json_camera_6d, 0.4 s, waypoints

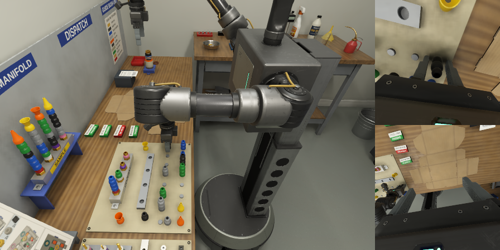R -222 -410 985, -2 76 65, -4 -65 76, 110. L -91 98 978, -2 76 64, 1 -64 76, 39. Base. Camera 726, 2 -76 -65
{"right": {"position": [-0.222, -0.410, 0.985], "rotation": [-0.999, 0.008, -0.040, -0.036, -0.649, 0.760], "gripper": 0.110}, "left": {"position": [-0.091, 0.098, 0.978], "rotation": [-1.000, -0.021, -0.007, 0.008, -0.644, 0.765], "gripper": 0.039}, "base": [0.000, 0.000, 0.000]}

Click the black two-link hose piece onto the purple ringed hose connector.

{"right": {"position": [-0.222, -0.410, 0.984], "rotation": [-0.999, 0.008, -0.041, -0.036, -0.649, 0.760], "gripper": 0.110}, "left": {"position": [-0.091, 0.098, 0.979], "rotation": [-1.000, -0.026, -0.006, 0.012, -0.649, 0.761], "gripper": 0.018}, "base": [0.000, 0.000, 0.000]}
